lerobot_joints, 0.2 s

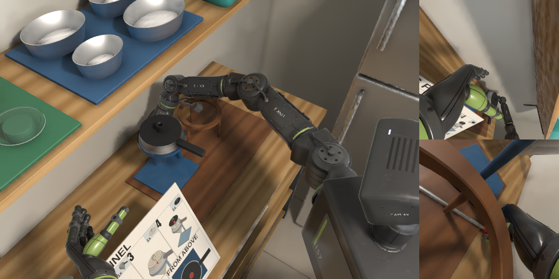R joints 85 74 -113 44 -38 61 75, 436 -646 19, 8 -25 -96, 59 79 -16, 10, tips 15 30 125, 15 66 126, 6 43 74, -10 40 66, -21 39 60. L joints 69 6 -38 73 -90 55 -99, 560 -138 384, -35 -93 11, -83 36 44, 96, tips 15 12 123, 21 -106 124, 4 -106 125, -13 -107 122, -28 -104 102. Torso joints 423. Base. Camera 418 274 1060, -11 -65 -76, -99 14 3
{"right_j1.pos": 85.0, "right_j2.pos": 73.8, "right_j3.pos": -113.1, "right_j4.pos": 44.1, "right_j5.pos": -38.4, "right_j6.pos": 60.8, "right_j7.pos": 75.2, "right_grip.pos": 10, "right_thumb_x.pos": 15.2, "right_thumb_y.pos": 29.6, "right_thumb_z.pos": 124.9, "right_index_x.pos": 15.2, "right_index_y.pos": 65.8, "right_index_z.pos": 125.6, "right_middle_x.pos": 6.2, "right_middle_y.pos": 43.5, "right_middle_z.pos": 74.2, "right_ring_x.pos": -10.0, "right_ring_y.pos": 39.8, "right_ring_z.pos": 66.0, "right_little_x.pos": -21.3, "right_little_y.pos": 39.0, "right_little_z.pos": 59.6, "left_j1.pos": 68.6, "left_j2.pos": 6.5, "left_j3.pos": -38.3, "left_j4.pos": 73.4, "left_j5.pos": -89.7, "left_j6.pos": 55.4, "left_j7.pos": -99.5, "left_grip.pos": 100, "left_thumb_x.pos": 15.0, "left_thumb_y.pos": 12.0, "left_thumb_z.pos": 123.1, "left_index_x.pos": 21.1, "left_index_y.pos": -105.6, "left_index_z.pos": 124.2, "left_middle_x.pos": 4.0, "left_middle_y.pos": -106.2, "left_middle_z.pos": 125.3, "left_ring_x.pos": -12.6, "left_ring_y.pos": -106.9, "left_ring_z.pos": 121.5, "left_little_x.pos": -28.1, "left_little_y.pos": -104.4, "left_little_z.pos": 102.2, "t1.pos": 422.7, "forward.pos": 0.0, "left.pos": 0.0, "turn_left.pos": 0.0}

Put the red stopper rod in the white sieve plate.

{"right_j1.pos": 85.0, "right_j2.pos": 73.8, "right_j3.pos": -113.1, "right_j4.pos": 44.1, "right_j5.pos": -38.4, "right_j6.pos": 60.8, "right_j7.pos": 75.1, "right_grip.pos": 0, "right_thumb_x.pos": 16.2, "right_thumb_y.pos": 42.6, "right_thumb_z.pos": 120.9, "right_index_x.pos": 17.2, "right_index_y.pos": 54.8, "right_index_z.pos": 122.6, "right_middle_x.pos": 6.2, "right_middle_y.pos": 43.5, "right_middle_z.pos": 71.2, "right_ring_x.pos": -10.0, "right_ring_y.pos": 40.8, "right_ring_z.pos": 64.0, "right_little_x.pos": -21.3, "right_little_y.pos": 39.0, "right_little_z.pos": 57.6, "left_j1.pos": 68.7, "left_j2.pos": 6.5, "left_j3.pos": -38.3, "left_j4.pos": 73.3, "left_j5.pos": -89.7, "left_j6.pos": 55.4, "left_j7.pos": -99.5, "left_grip.pos": 100, "left_thumb_x.pos": 15.0, "left_thumb_y.pos": 12.0, "left_thumb_z.pos": 123.1, "left_index_x.pos": 21.1, "left_index_y.pos": -105.6, "left_index_z.pos": 124.2, "left_middle_x.pos": 3.9, "left_middle_y.pos": -106.2, "left_middle_z.pos": 125.3, "left_ring_x.pos": -12.6, "left_ring_y.pos": -106.9, "left_ring_z.pos": 121.5, "left_little_x.pos": -28.2, "left_little_y.pos": -104.4, "left_little_z.pos": 102.2, "t1.pos": 422.7, "forward.pos": 0.2, "left.pos": -0.1, "turn_left.pos": 0.0}
